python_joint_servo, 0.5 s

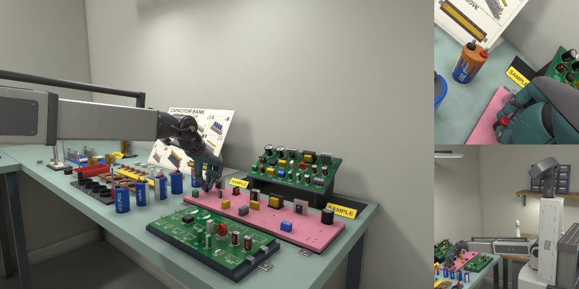R joints -5 82 197 2 -45 -3, 827 87 26, 0 1 -100, 99 12 0, 3, tips 15 39 121, 24 61 123, 6 53 122, -8 28 67, -17 31 57. Torso joints 691. Base. Camera 309 -566 312, 64 75 -18, 76 -65 0
arm.servo_j([-0.085, 1.436, 0.197, 0.036, -0.793, -0.047])
arm.gripper.move(0.003)
arm.move_thumb(0.015, 0.039, 0.121)
arm.move_index(0.024, 0.061, 0.123)
arm.move_middle(0.006, 0.053, 0.122)
arm.move_ring(-0.008, 0.028, 0.067)
arm.move_little(-0.017, 0.031, 0.057)
torso.move(0.691)
base.move(0.000, 0.000, 0.000)

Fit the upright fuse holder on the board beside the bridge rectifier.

arm.servo_j([-0.114, 1.473, 0.138, -0.298, -0.889, 0.518])
arm.gripper.move(0.000)
arm.move_thumb(0.017, 0.054, 0.115)
arm.move_index(0.022, 0.050, 0.119)
arm.move_middle(0.006, 0.050, 0.120)
arm.move_ring(-0.008, 0.028, 0.064)
